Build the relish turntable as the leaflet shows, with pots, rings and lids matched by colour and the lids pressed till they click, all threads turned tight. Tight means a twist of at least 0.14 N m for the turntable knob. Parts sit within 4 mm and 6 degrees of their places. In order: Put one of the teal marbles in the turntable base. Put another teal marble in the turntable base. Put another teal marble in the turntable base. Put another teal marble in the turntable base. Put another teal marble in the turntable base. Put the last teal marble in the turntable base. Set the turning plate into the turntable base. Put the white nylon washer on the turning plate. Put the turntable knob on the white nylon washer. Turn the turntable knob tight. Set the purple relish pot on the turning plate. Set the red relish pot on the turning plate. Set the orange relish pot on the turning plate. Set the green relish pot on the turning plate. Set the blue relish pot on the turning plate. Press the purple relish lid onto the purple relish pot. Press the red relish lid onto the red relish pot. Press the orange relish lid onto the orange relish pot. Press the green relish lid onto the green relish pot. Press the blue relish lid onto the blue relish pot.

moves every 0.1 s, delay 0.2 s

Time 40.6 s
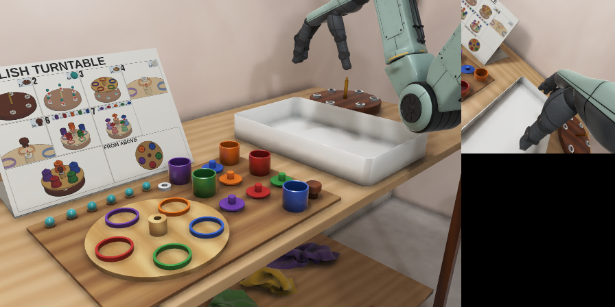C522 R554553528500600500425500566115t519487648i527625649m505626650r484626645e596563462

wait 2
Ri501500500m501500500r500488501
Ri502500500m502500500r500451492
Ri503500500m502500500r502430465
Rm502500500r503442438
Rr503474446
hold
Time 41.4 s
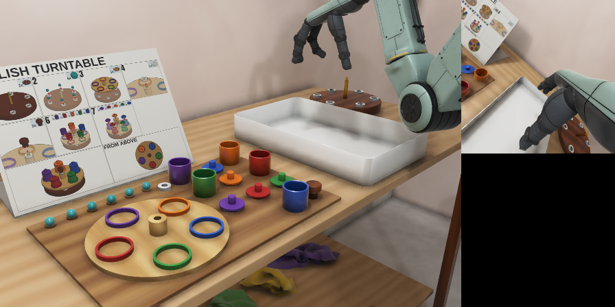C522 R554553528500600500425500566115t519487647i530625649m507626650r486553609e596563462

Rr500500492
Ri500499500
R497500498t500504501i500494501m500496500
R491500494500499500500t500507501i500491501m500493500
R481500487500497500500t500509501i500489500m500490500
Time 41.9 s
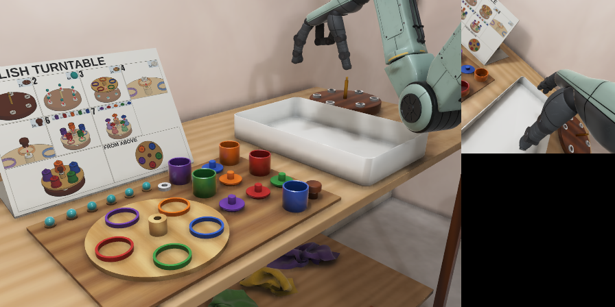C522 R553553528500600500425500566115t520488648i530622650m508625650r486548580e596563462

R471500479500496500500t500510500i500490500m500490500
R463500473500496500500t500510500i500490500m500489500
R458500471500495500500t500511500i500490500m500489500
R457500470500494500500t500511500i500489500m500489500
R457500470500494500500t500511500i500490500m500490500
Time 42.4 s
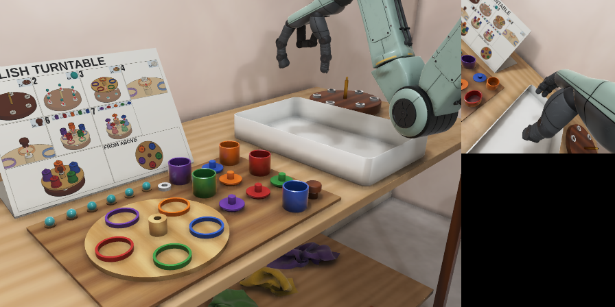C522 R536553516500600500420500560083t520504649i530605650m508608650r486548580e588564457

R457500470500495501500t500511500i500490500m500490500
R457499470500495501500t500510500i500489500m500489500
R457499469500494501500t500510500i500489500m500489500
R457500469500494501500t500509500i500489500m500489500
R457501470499495500500t500509500i500494500m500489500
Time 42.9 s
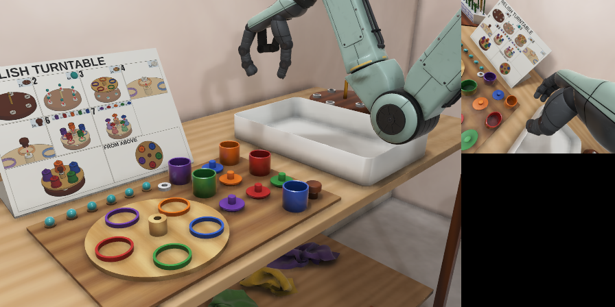C522 R512553499500600501414500551049t520521649i530587650m508591650r486548580e577564450

R457502470499495500500t500510500i500494500m500495500
R457503470500494501500t500505500m500495500
R457506470500494501500t500504500m500496500
R458510471500495501500t500501500i500498500m500499500
R459513471500495501500t500506499i500496499m500498499r500500498
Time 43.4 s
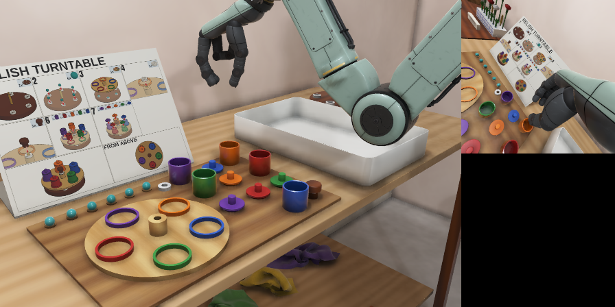C522 R488554482501600500409501542028t520532649i530578650m508579650r486548580e565561443

R459516471500495501500t500502500i501500500m500499500r500500499
R460518472500495501500
R461521473500495501500i500502500r500500501
R461522473500495502500
R461523473500495502500
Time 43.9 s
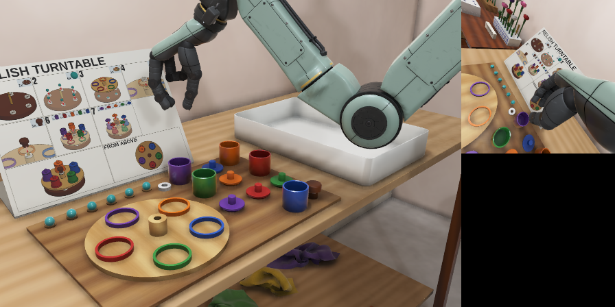C522 R468562467501600500406501534024t520534649i531577650m508578650r487548579e559559436

R462524473500495501500
R462524473500495501500
R461523474500495502500
R461523474500495502500
R461523474500496501500
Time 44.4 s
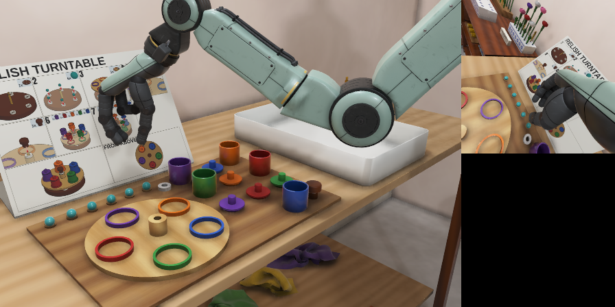C522 R446575451501600500403501524024t520534649i531578650m508577650r486548580e552556429

R462523474500496501500
R463523474500495502500
R466521477500496502500
R469518480500496502500
R473515483500497502500
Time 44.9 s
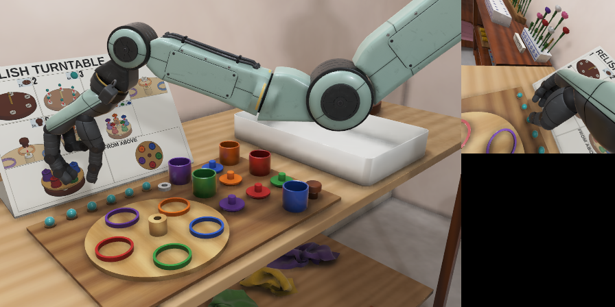C522 R423589435502600500401502515024t520534649i531578650m508577650r486548580e537544423

R481511488500498502500
R489507493
R495503498
hold
R500500501
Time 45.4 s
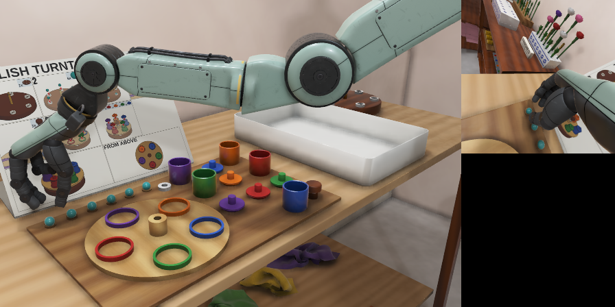C522 R414595428500600500401500511024t520534649i531578650m508577650r486548580e530536421

R500501501500500500500
hold
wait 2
R500499500
Re500504500
R500499500e500509500
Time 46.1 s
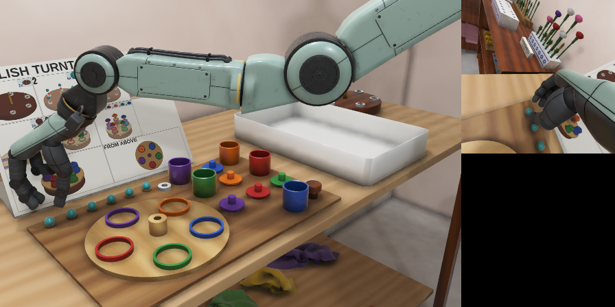C522 R414595429500600500401500511024t520534649i531578650m508577650r486548580e530536421

Re500513500
Re500513500
R500500500e499511500
R500501500e499507500
R500500500
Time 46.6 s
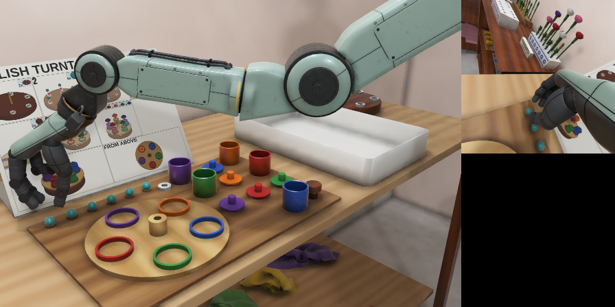C522 R414595429500600500401500511024t520534649i531578650m508577650r486548580e530542421

hold
hold
hold
R500504500
R500508500
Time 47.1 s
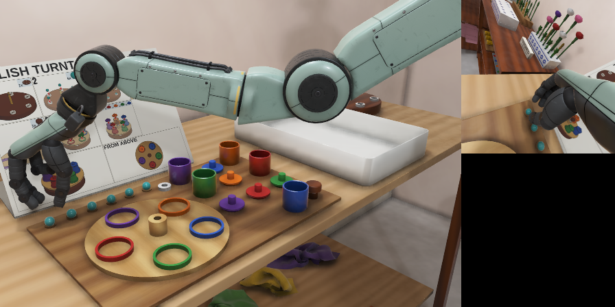C522 R414595429500600500401500511024t520534649i531578650m508577650r486548580e530542421

R500514500
R500517500
R500515500
R500511500
R500508500
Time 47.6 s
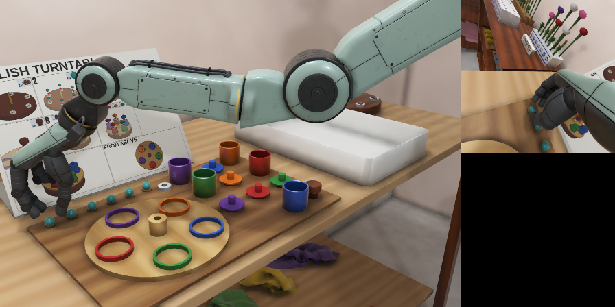C522 R414601429500600500401500511024t520534649i531578650m508577650r486548580e530542421

R500506500
hold
R500501500
hold
hold
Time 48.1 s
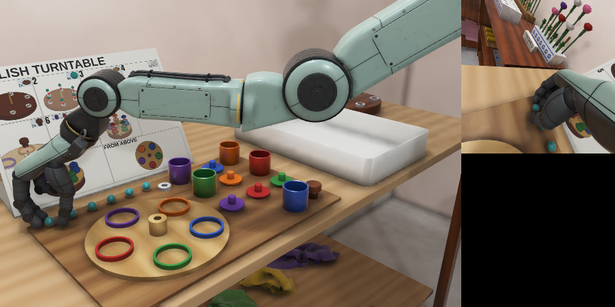C522 R414605429500600500401500511024t520534649i531578650m508577650r486548580e530542421

hold
R500501500t500503500i500499500m500498500
Rt500506500i500496500m500495500
Rm500495500
Rt500506500i500496500m500495500
Rt500506500i500496500m500495500
Rt500506499i500496500m500495500
Rt500507499i500495500m500500499
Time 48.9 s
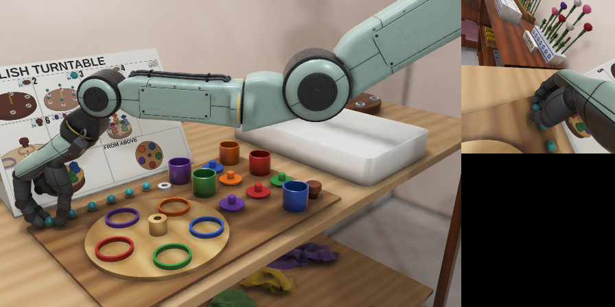C522 R414605429500600500401500511014t520539649i531573650m508572650r486548580e530542421

Rt500503499i500499500m500498499
Rt500507498i500499499m500496498r500500499
Rt501508497i499498498m500495498r500500496
Ri499497499m500495498
R501498500r500500496
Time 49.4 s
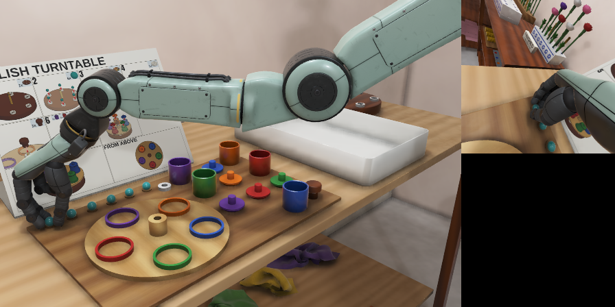C522 R414605429500600500401500511010t520542649i531571650m508571650r486548580e530542421

R501494500r500500497
R500489500t500506499m500494498r500500497
R500485500r500501497
R500487500
R500491500t500508498m500496498r500501497
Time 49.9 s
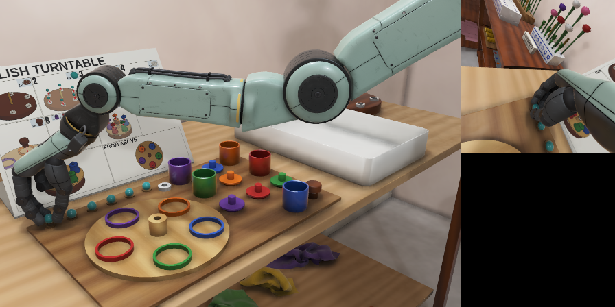C522 R414602429500600500401500511009t520542649i531571650m508570650r487548573e530543421

hold
R500498500
Rr500501499
hold
R501500501
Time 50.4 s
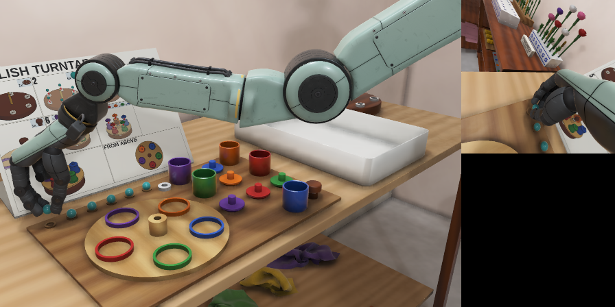C522 R414598429500600500401500511009t520542649i531571650m508570650r486550570e530542421

R505498505500501500500
R511496512500502500500
R520492522500504500500
R528488530500506500500
R535486536500508500500
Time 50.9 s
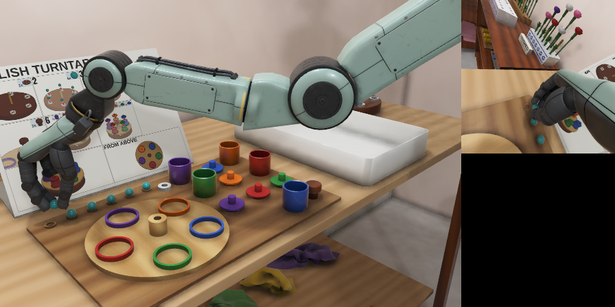C522 R419596434500600500401500514009t520542649i531571650m509570650r486551569e534548423

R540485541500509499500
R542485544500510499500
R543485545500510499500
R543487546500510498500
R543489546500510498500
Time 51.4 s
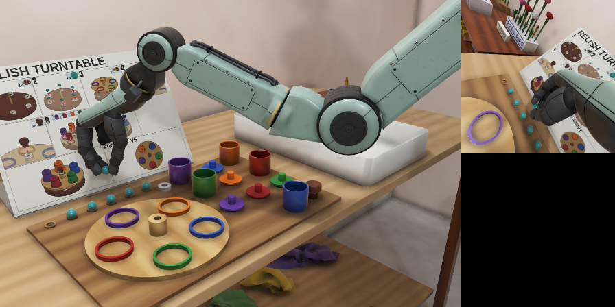C522 R438589454499600500404499529009t520542649i531571650m509570650r486551569e546559428

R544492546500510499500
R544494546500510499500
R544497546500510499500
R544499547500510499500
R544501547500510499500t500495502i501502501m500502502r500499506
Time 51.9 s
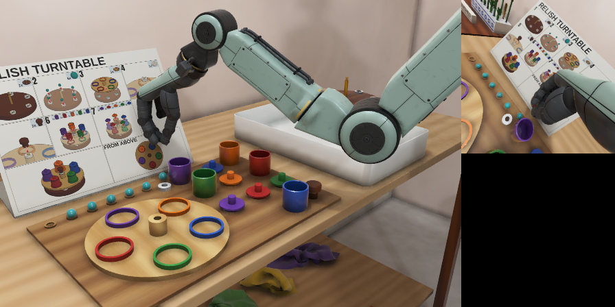C522 R464584482499600500413499549000t520549647i530568649m508566648r486551569e561567437

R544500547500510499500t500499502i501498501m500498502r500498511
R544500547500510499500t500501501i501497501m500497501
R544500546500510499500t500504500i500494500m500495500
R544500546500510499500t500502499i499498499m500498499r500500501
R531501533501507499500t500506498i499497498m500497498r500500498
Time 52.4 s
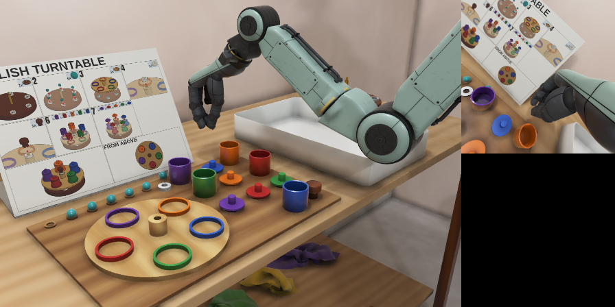C522 R489584508499600499423500564000t520549649i531566651m508564650r486548580e572571445

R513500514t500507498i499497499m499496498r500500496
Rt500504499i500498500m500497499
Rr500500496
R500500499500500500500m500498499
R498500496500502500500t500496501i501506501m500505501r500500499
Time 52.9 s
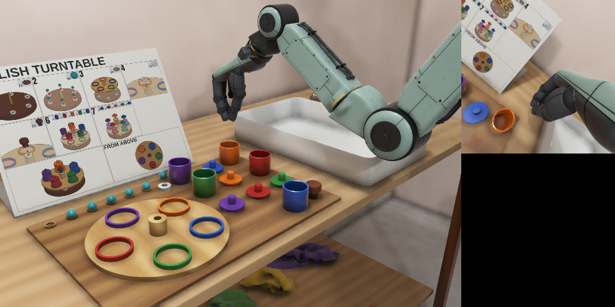C522 R497584517500600500427500569000t520551648i530564650m508562650r487549576e575571448

R493500490500504500500t500480502i501520502m501520502r500500503
R484501477500507500500t500471501i500529500m501534502r500500505
R477501467500510500500t500474500i499523499m499524499r500500505
R472502460500513500500t500482499i499514499m499514498
R471504457500514499500t500491499r500500501
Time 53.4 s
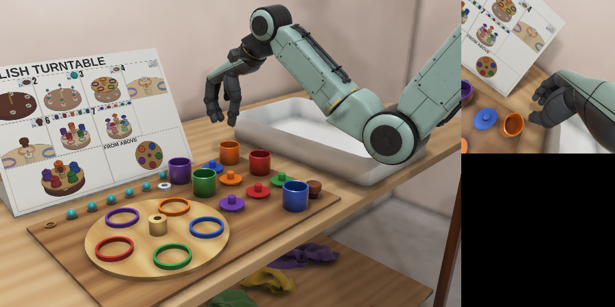C522 R491584507499600500435500576047t520525650i531591650m509592651r487548579e573572443

R470506456500514499500
R470506457500514500500
R472507459500513500500
R475507463500512500500
R482505474500509500500
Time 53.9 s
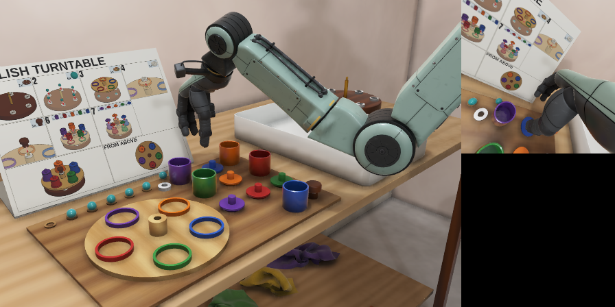C522 R475587484500600500458500591061t520516649i530596650m508596650r487548580e563570431

R489503484500505500500
R495502493499502500500
R498501498
hold
hold
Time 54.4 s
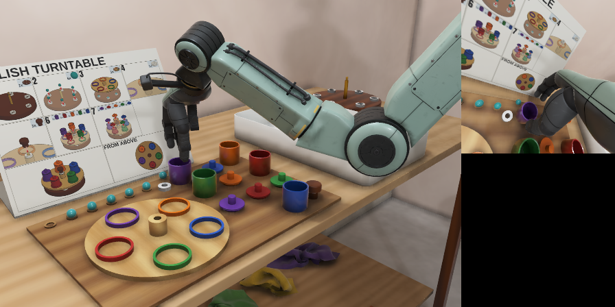C522 R469589475500600500467500595061t520516649i530596650m508596650r487548580e558568427

R500499500
hold
hold
R500500500
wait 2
R500504500
R499508500
R499514500
R500518500
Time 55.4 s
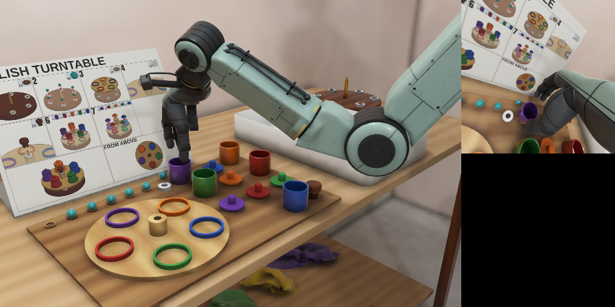C522 R469590475500600500467500594061t520516649i530596650m508596650r487548580e559568427

R500516500
R501512500
R501509500
R500506500
hold
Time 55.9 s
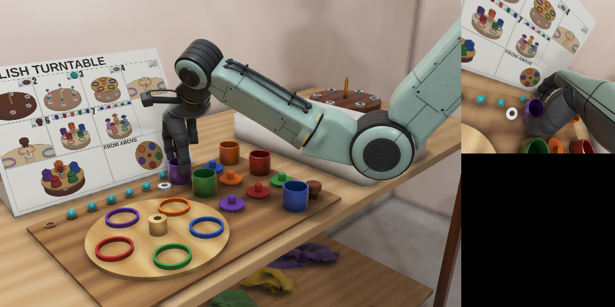C522 R469598475500600500467500594061t520516649i530596650m508596650r487548580e561570426

R500501500
Rt500504500i500498500m500498500
Rt500507500i500495500m500495500
Rt500510500i500492500m500492500
Rt500511500i500490500m500490500
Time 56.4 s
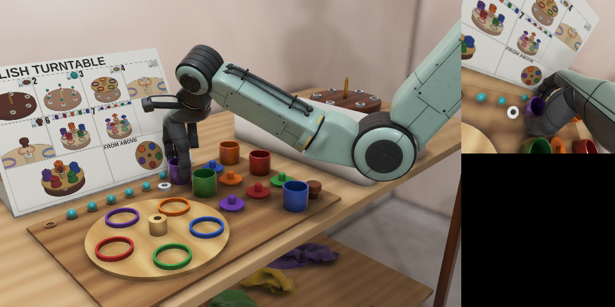C522 R469599475500600500467500594058t520518649i530595650m508595650r487548580e561570426

Rt500504500i500494500m500495500
Rt500501499i500498499m500500499
Rt500506498i500497499m500498499r500500498
Rt501512498i499495499m500496499r500500496
R500499500t501513498i499494499m500495499
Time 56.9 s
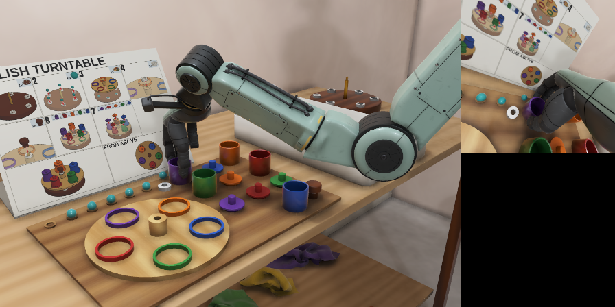C522 R469599475500600500467500594046t520523649i531588650m508588650r487548580e561570426

R500496500t501513498i499492499m499494499r500500496
R500493500r500500497
R500488500r500500497
R500485500r500501497
R500487500
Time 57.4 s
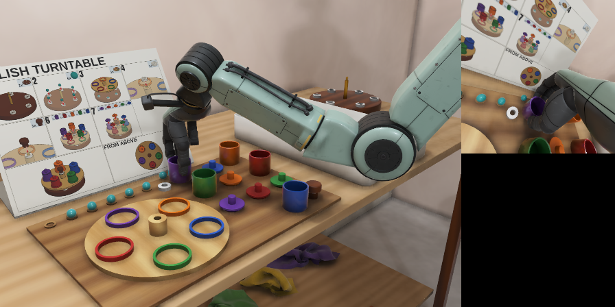C522 R469597475500600500467500594043t519525649i531588650m508587650r487549574e561570426

R500491500r500501497
R500495500
Rr500501497
hold
hold
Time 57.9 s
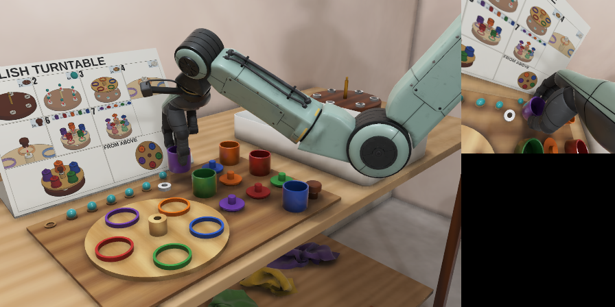C522 R469592475500600500467500594043t519525649i531588650m508587650r486550570e559569427

R502494498r500501499
R504488495
R511481489
R519476481500499500500
R526482472500498500500
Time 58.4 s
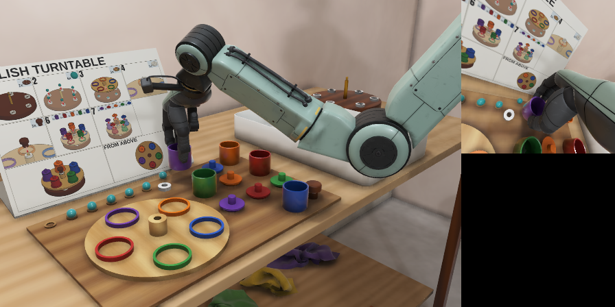C522 R470588474500600500467500594043t519525649i531588650m508587650r486551567e560569426

R532492466500498499500
R535500464500498499500
R535504463499498499500
R535508463499498499500
R534511464499498499500
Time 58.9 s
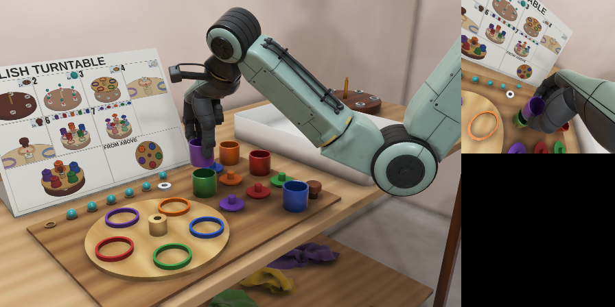C522 R486583457499600501464499593043t519525649i531588650m507587650r486551567e573577418

R534515464499498499500
R533516465500498499500
R531516467
R527515472499499499500
R519511480
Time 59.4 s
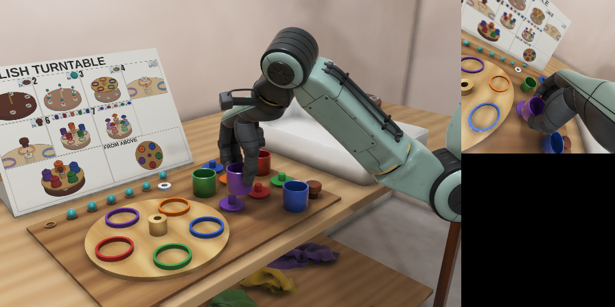C522 R505589438499600501461499592043t519525649i531588650m507586650r486551567e593583411

R511507488499499499500
R505503494
hold
hold
R500500500
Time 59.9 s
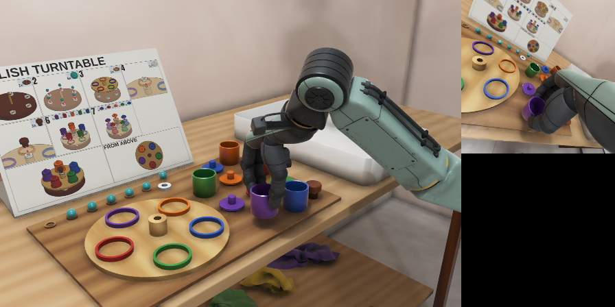C522 R513593430500600500459500591043t519525649i531588650m507586650r486551567e600584411

hold
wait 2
R501505500
R501509500
R500510500
R500509500
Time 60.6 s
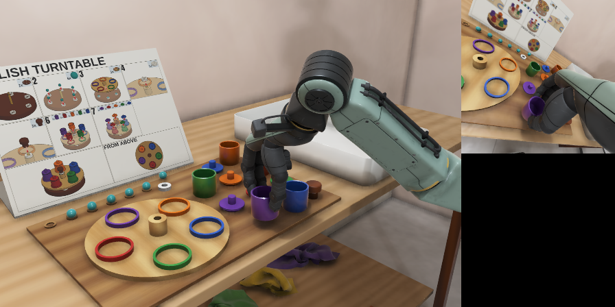C522 R513596430500600500459500591043t519525649i531588650m507586650r486551567e602584411

R500507500
R500505500
R501503500
hold
R500501500
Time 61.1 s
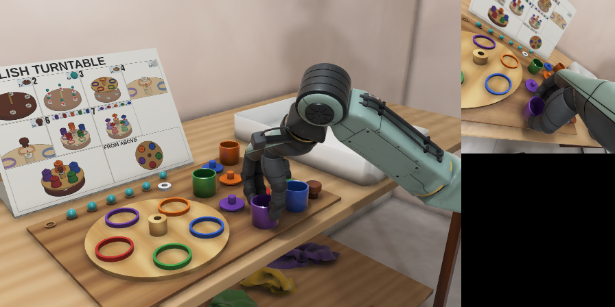C522 R513599430500600500459500591043t519525649i531588650m507586650r486551567e604584411

hold
Rt501509499i499494499m501497499
Rt500503500i500498500m500499500
Rt500499500i500501500m500501500
hold
Ri500501500m500501500
Rt500499500i500501500m500501500
Rt500497500i500503500m500503500
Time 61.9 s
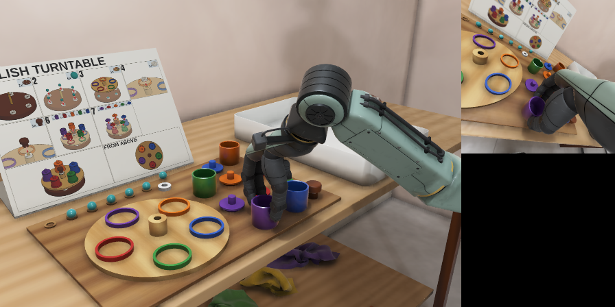C522 R513599430500600500459500591046t519523649i531590650m508588650r486551567e604584411

Rt500495500i500504500m500504500
Rt500497500m500504500r500499502
Ri500501500r500498506
Rr500499506
Rr500499507
Rr500499506
